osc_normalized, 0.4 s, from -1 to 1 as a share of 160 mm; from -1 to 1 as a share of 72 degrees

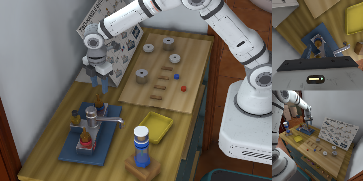R 626 143 146, 0 0 -100, -89 45 0, 45. Camera 106 1329 1230, 23 -72 -65, -96 -28 -3

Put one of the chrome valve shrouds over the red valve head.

[-0.217, -0.527, -0.112, 0.000, -0.001, 0.205, -0.16]
